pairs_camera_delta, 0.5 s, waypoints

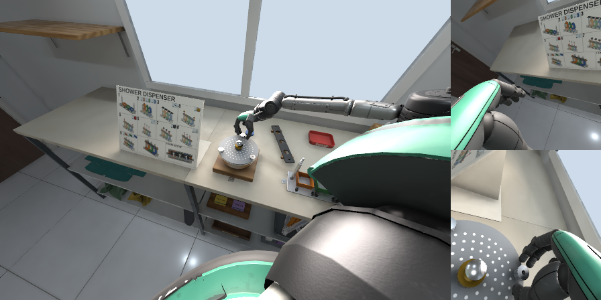R 82 -71 684, -1 69 72, -68 -53 50, 32, tips 14 24 125, 24 71 125, 7 71 125, -10 41 65, -22 39 59. L -363 18 203, -2 69 72, 53 62 -58, 96, tips 15 12 123, 21 -106 124, 4 -106 125, -13 -107 122, -28 -104 102. Base. Head -32 45. Camera 556, 2 -69 -72

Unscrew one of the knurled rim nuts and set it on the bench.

R: position x=-2 y=-1 z=+1 rotation rx=-0.5 ry=+36.6 rz=+39.2 grip=+1 thumb thumb_x=+0 thumb_y=+0 thumb_z=+0 index index_x=+0 index_y=+0 index_z=+0 middle middle_x=+0 middle_y=+0 middle_z=+0 ring ring_x=+0 ring_y=-1 ring_z=+1 little little_x=+0 little_y=+0 little_z=-1 | L: position x=+0 y=+0 z=+0 | base forward=+0 left=+0 turn_left=+0.0
